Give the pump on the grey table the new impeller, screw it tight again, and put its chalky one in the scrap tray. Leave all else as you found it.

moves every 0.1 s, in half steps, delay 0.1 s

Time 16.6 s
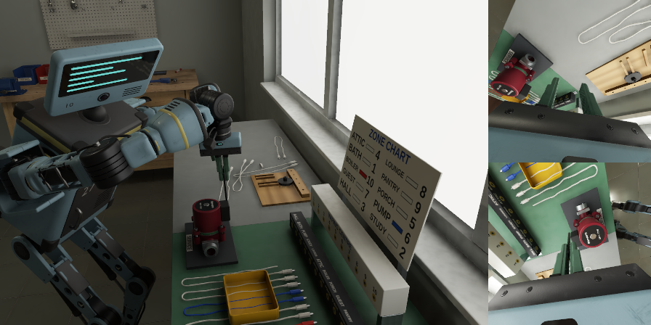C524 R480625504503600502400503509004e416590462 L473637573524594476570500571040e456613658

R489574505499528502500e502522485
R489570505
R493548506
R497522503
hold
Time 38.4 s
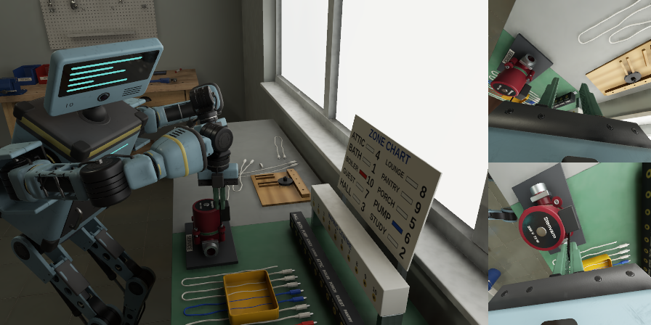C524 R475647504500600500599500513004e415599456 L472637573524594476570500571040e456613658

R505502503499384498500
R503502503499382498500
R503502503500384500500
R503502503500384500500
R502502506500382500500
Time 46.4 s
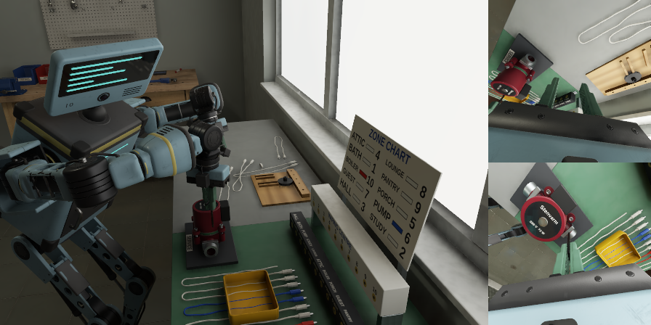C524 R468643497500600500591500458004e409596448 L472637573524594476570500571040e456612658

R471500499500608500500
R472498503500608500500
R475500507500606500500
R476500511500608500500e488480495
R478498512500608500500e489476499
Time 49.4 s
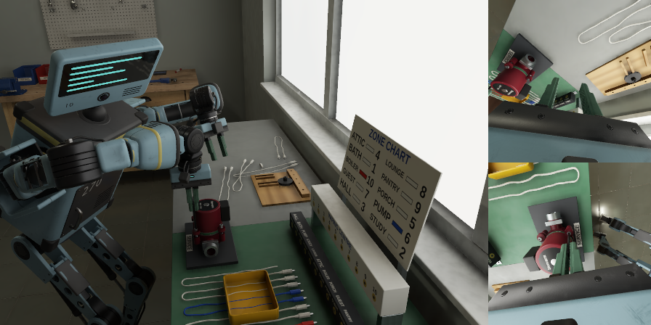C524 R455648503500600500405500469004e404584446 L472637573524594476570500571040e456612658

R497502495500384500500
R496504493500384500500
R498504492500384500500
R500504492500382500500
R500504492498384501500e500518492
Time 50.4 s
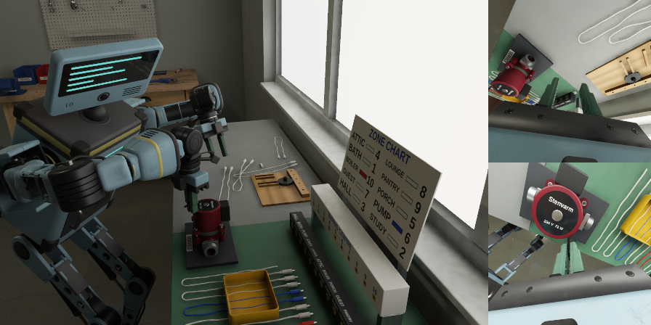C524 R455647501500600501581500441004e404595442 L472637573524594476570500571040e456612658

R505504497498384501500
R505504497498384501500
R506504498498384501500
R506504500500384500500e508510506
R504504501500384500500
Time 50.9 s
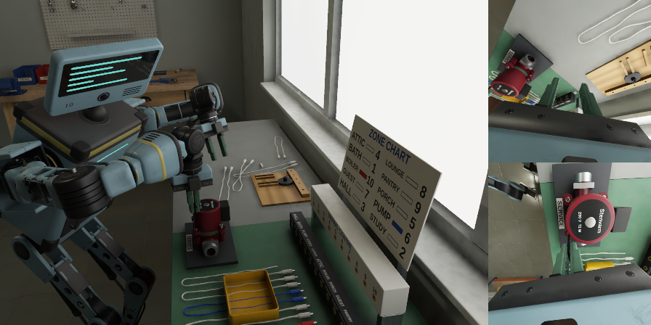C524 R457647501500600501590500544004e406599442 L472637573524594476570500571040e456612658

R505504503498382501500
R503504503498382501500
R501506504500384500500
R501506504500384500500e504508501
R499508504500384500500
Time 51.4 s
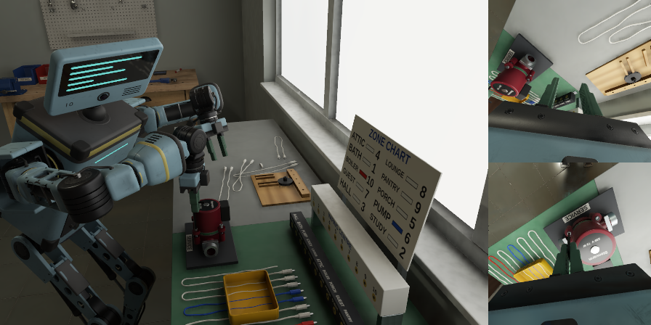C524 R457647502500600500501500600004e407602443 L472637573524594476570500571040e456612658

R497508503500392500500
R498508501500432500500
hold
hold
hold
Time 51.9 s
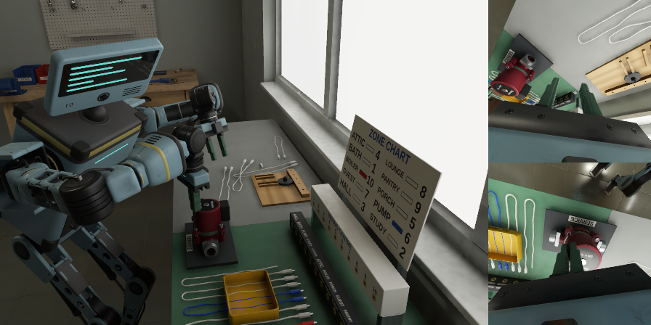C524 R457647503500600501442500582004e408603444 L472637573524594476570500571040e456612658

R500498500
R500488500498506501500
R501486498498548501500
R503492495500594500500e496484499
R503498495500612500500e493482496
R500498494500616500500
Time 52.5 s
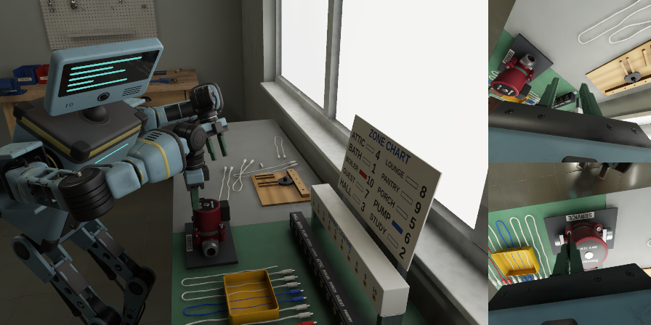C524 R457645502500600500485500599004e408601444 L472637573524594476570500571040e456612658

R500500494500616500500
R498500494500616500500
R497500495500618500500e493484496
R497500495500618500500
R495500497500616500500
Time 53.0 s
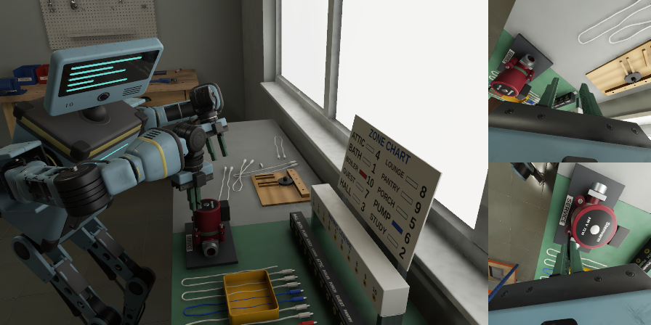C524 R457645501500600500582500558004e406598443 L472637573524594476570500571040e456612658

R494500500500616500500
R494500500500616500500e494480500
R494500500498618501500
R494500502498618501500
R497500503499616498500
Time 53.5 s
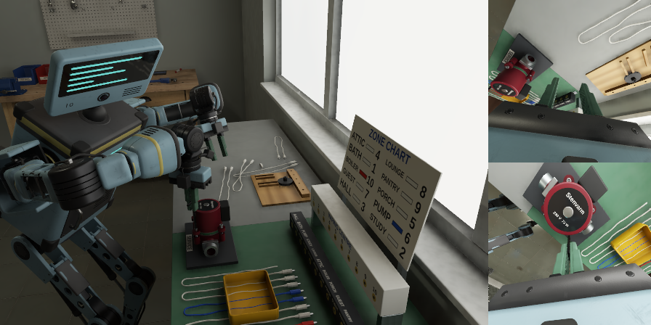C524 R455645500499600500588500453004e404594442 L472637573524594476570500571040e456612658

R497500503499616498500
R497500505500618500500e495476505
R498500507500618500500
R500500506500616500500
R500500506500616500500
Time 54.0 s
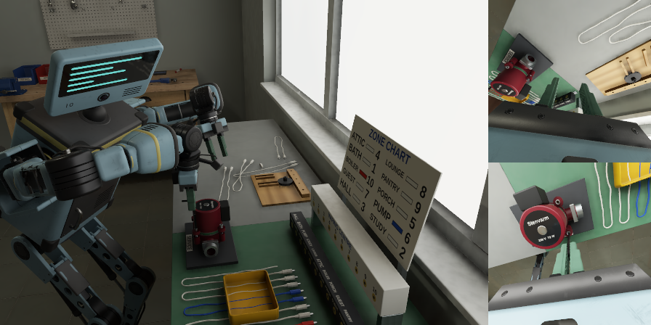C524 R455646502500600500497500400004e403589443 L472637573524594476570500571040e456612658

R502500506500618500500
R502500506500616500500e497474511
R503500505500616500500
R505498505500616500500
R505500503500610500500
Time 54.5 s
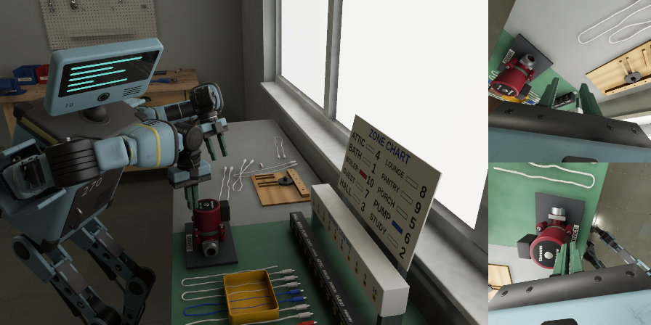C524 R455646503500600500409500458004e403583446 L472637573524594476570500571040e456612658

R504502501500568500500
R502504499500524500500
R500508500
R500510500
R500508500
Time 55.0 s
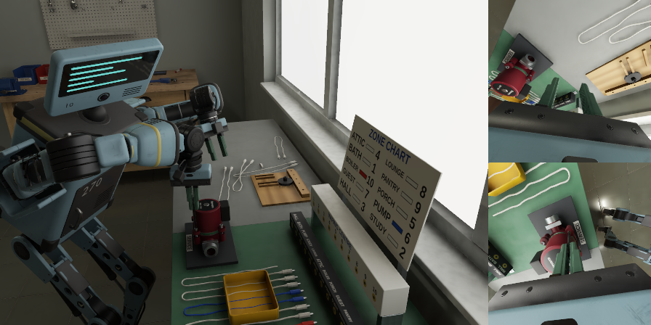C524 R456647503500600500400500498004e403581448 L472637573524594476570500571040e456612658

hold
hold
R498502499500452500500e499504496
R495502497500402500500
R495502495500384500500
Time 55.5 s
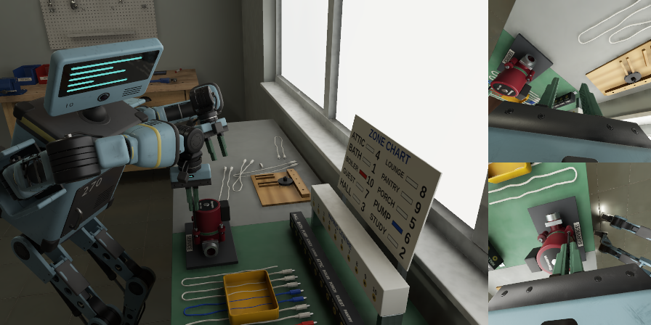C524 R455648503500600500403500474004e403582447 L472637573524594476570500571040e456612658

R497502495500382500500
R496502493500382500500
R498502492500380500500e499518490
R500502492500382500500e500516492
R502502491498382501500e502518493
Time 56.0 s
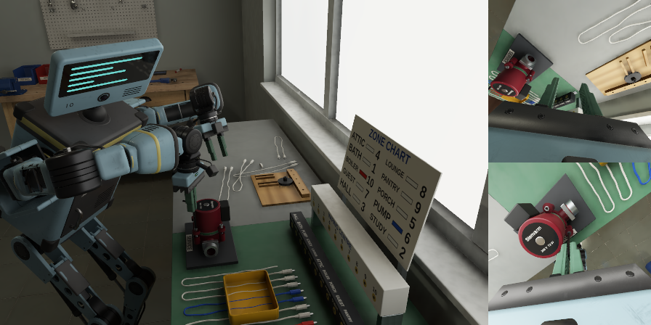C524 R455647502500600501481501402004e403588444 L472637573524594476570500571040e456612658

R502502491500382500500e503516495
R504502493500382500500
R505502495499384498500
R505502495498384499500
R505502497498384501500
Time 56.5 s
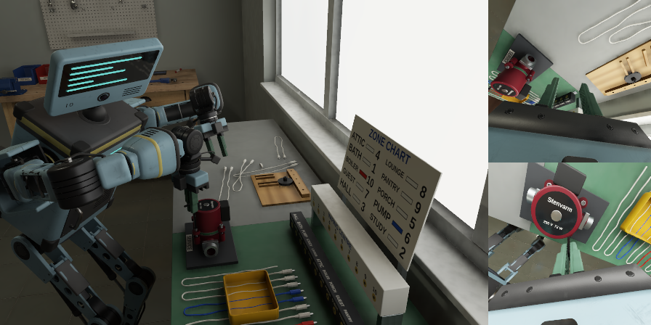C524 R455647501500600501579500439004e404593442 L472637573524594476570500571040e456612658

R507502496500384500500e504512501
R506502498500382500500
R506502498499382498500
R506502500499382498500
R505502503498384501500e508512506
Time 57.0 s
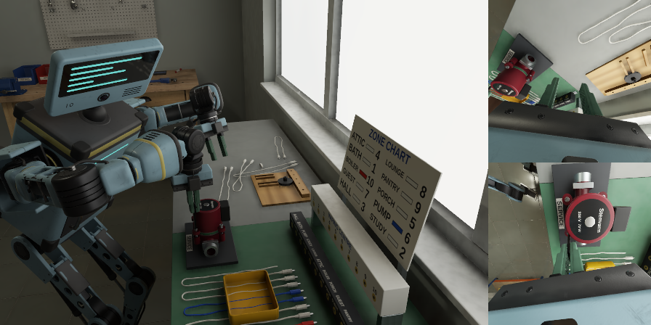C524 R457647501500600501590500544004e405598442 L472637573524594476570500571040e456612658

R505502503498382501500
R503502503500382500500e505506505
R501502504500384500500
R499502504500384500500
R499502504500382500500
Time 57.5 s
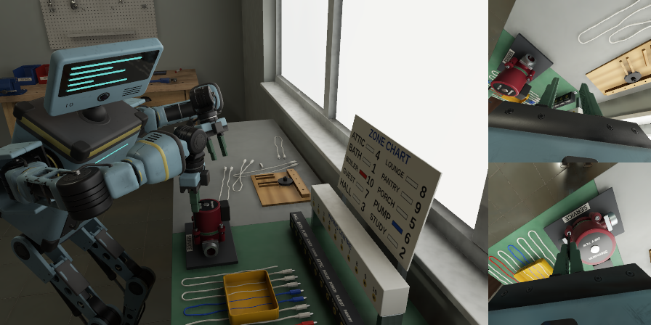C524 R458647502500600500501500600004e407600443 L472637573524594476570500571040e456612658

R497502505500390500500
R497494503500432500500
R498488501500484500500
R501486498498546501500e496482501
R503492495498592501500e496478501
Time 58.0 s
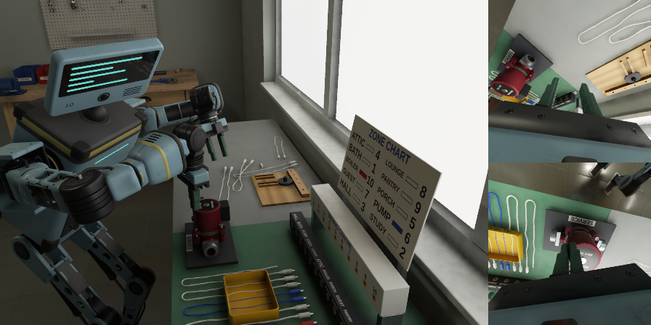C524 R457646503500600500447500585004e408603444 L473637573524594476570500571040e456612658

R501498496500612500500e495486497
R501500496500616500500
R500502494500618500500
R498500494500618500500e493486496
R497498495500616500500
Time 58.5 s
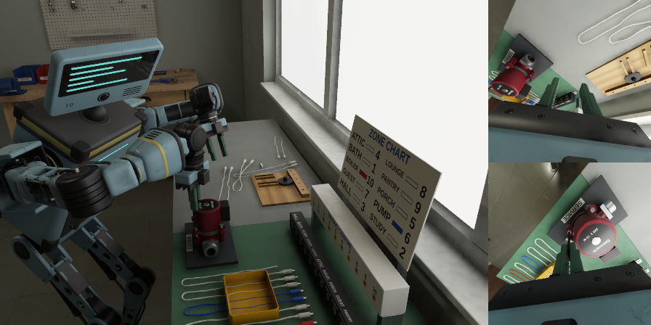C524 R457645501500600500549500587004e407599444 L472637573524594476570500571040e456612658

R497500495500616500500
R495500497500616500500
R496500499500616500500e493482498
R496500499498618501500
R494500502498616501500
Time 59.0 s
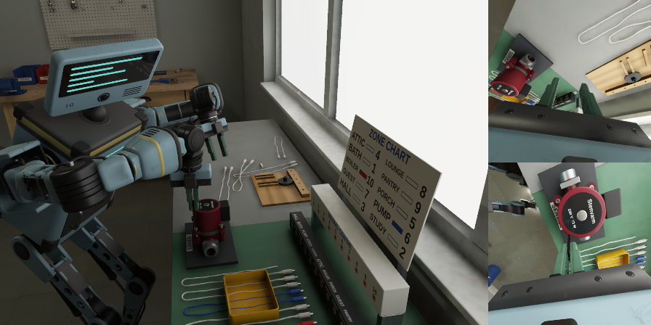C524 R456645500500600500600500496004e405595443 L473637573524594476570500571040e456612658

R492502502500616500500e494480502
R495500503499616498500
R497498503499616498500
R497500505500616500500
R498500507500618500500
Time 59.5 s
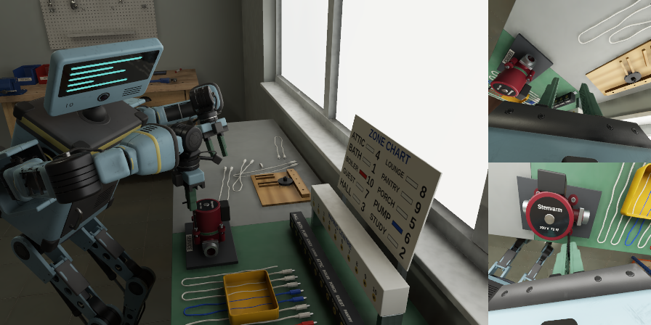C524 R455645501500600500541500409004e403590443 L472637573524594476570500571040e456612658

R498500507500616500500e496474509
R500500506500616500500
R502500506500618500500
R503500505500618500500
R505498503500618500500e498474515
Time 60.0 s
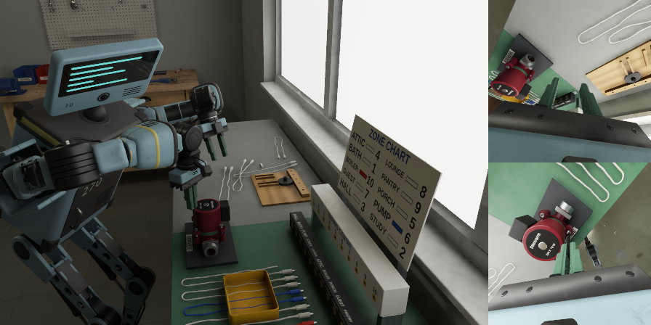C524 R455646503500600500437500423004e403585445 L472637573524594476570500571040e456612658

R505498503500616500500
R505500503500608500500
R502502501500568500500
R502504499500524500500
R500508500
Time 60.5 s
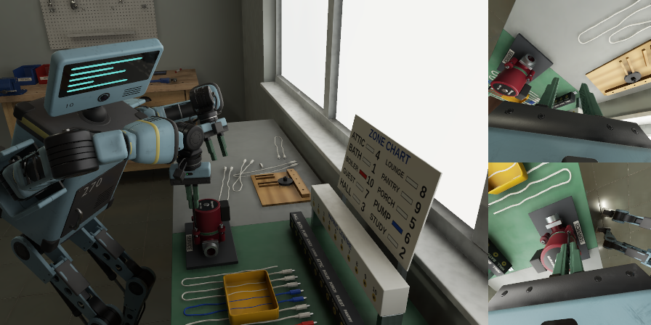C524 R456646503500600500400500497004e402579448 L472637573524594476570500571040e456612658

R501512502
hold
R500502500500500500500
hold
hold
R498500499500452500500
